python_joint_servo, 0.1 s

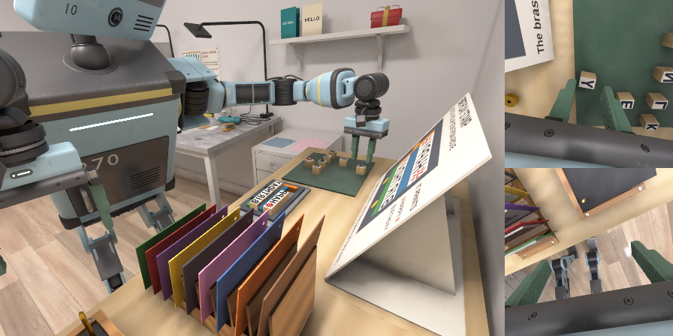R joints 134 43 -85 123 105 -96 82, 406 -159 161, -1 0 -100, 0 -100 0, 110. L joints 96 77 -58 83 84 -96 -85, 476 580 65, 0 0 -100, -100 -2 0, 35. Torso joints 341. Base. Camera 785 -124 366, -70 59 -41, 67 74 -7
right.servo_j([2.337, 0.744, -1.491, 2.149, 1.833, -1.673, 1.424])
right.gripper.move(0.110)
left.servo_j([1.672, 1.351, -1.014, 1.450, 1.463, -1.678, -1.489])
left.gripper.move(0.035)
torso.move(0.341)
base.move(0.000, 0.000, 0.000)

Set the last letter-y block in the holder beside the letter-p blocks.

left.servo_j([1.656, 1.347, -1.018, 1.444, 1.461, -1.656, -1.482])
